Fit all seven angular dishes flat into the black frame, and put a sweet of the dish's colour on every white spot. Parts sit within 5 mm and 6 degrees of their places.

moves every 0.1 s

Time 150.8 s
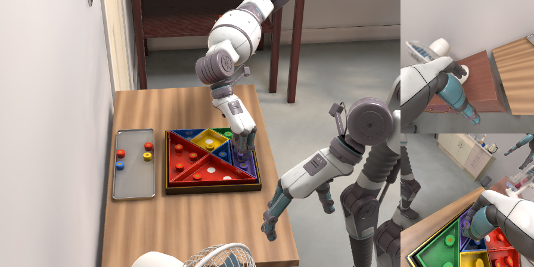C538 R532776582503600496543495410007t521538654i523577656m509554583e559709707 L553724465500600500591500541119t521513652i530370654m506370654e686689442

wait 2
R500500500
hold
Rt501505499i501495499
R500501500t500502500i500498500
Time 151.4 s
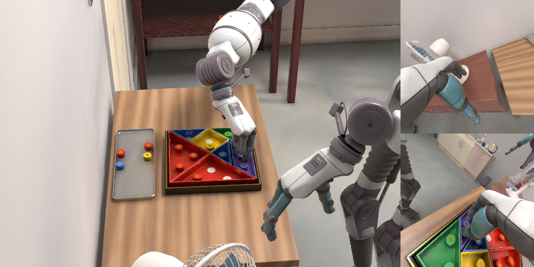C538 R532777582503600496543495410007t521538654i524578656m509554583e560709707 L553724465500600500591500541119t521513652i530370654m506370654e686689442

Rt500499500i500501500
R500501500
Rt500499500i500501500
Rt500499500i500501500
Rt500497500i499503500
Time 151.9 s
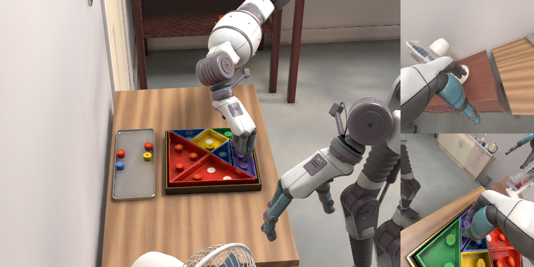C538 R532777582503600496543495410010t521537654i523579656m509554583e560710707 L553724465500600500591500541119t521513652i530370654m506370654e686689442

R500499499t500493499i499506499m500500503
R500497499i499504499m500501504
R500491499t501497499m500501505
R500485500t500501500m499501504
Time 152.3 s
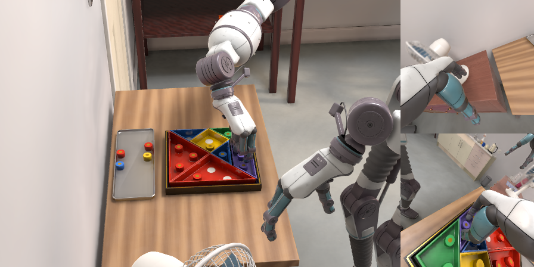C538 R532776582503600496543495410019t521531653i523584655m509555587e559709707 L553724465500600500591500541119t521513652i530370654m506370654e686689442

R498480500
R495479501500501500500i500499500m500500503
R483483504500502501500t500501500m500500502
R470490508500503502500m500500502
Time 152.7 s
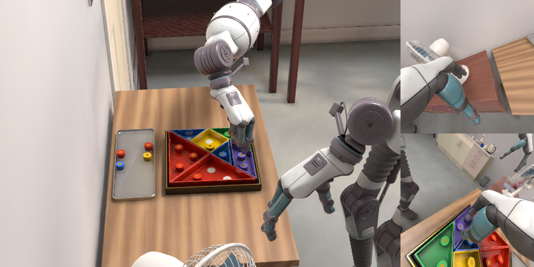C538 R529768582502600496542496409017t521532653i523584655m509555591e558706708 L553724465500600500591500541119t521513652i530370654m506370654e686689442

R457495511499505503500m500499502
R448497513499508505500
R443498514499511507500
R443500514499512507500
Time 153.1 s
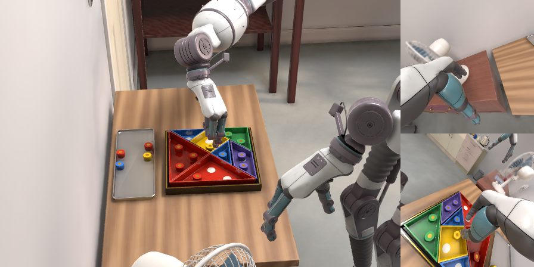C538 R508766587495600495532497405016t521532653i523584655m509554593e555703709 L553724465500600500591500541119t521513652i530370654m506370654e686689442

R443500515498512508500e496494502
R443501515498512508500e496495501
R442502515497512508500e497498498
R443504514497511508500
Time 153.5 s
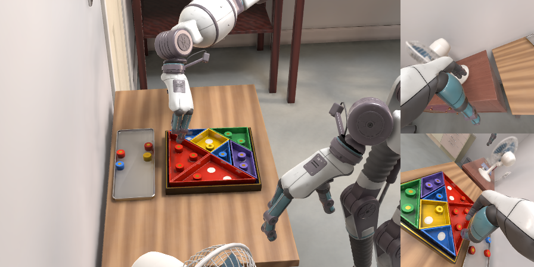C538 R483767593484599494516496401016t521532653i523583655m509554593e554702708 L553724465500600500591500541119t521513652i530370654m506370654e686689442

R450509513498508506500
R461515510499506504500
R475517506500504503500
R487515502500502503500
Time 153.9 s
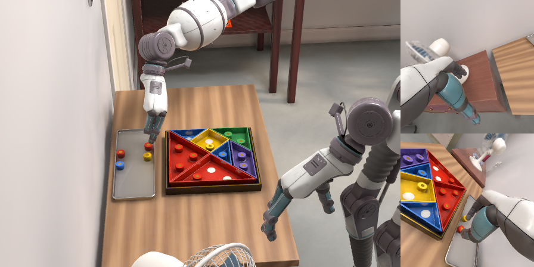C538 R466772598478597493507495400016t521532653i523583655m509554593e552704703 L553724465500600500591500541119t521513652i530370654m506370654e686689442

R496509500
hold
hold
hold
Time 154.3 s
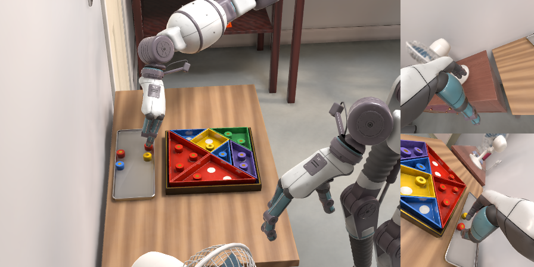C538 R464774598477597493506495400016t521532653i523583655m509554593e552705703 L553724465500600500591500541119t521513652i530370654m506370654e686689442

hold
hold
R500503499i500499500
R501507499t501504499i501495499m500500498
R501511499t500501500i500498500m499500500
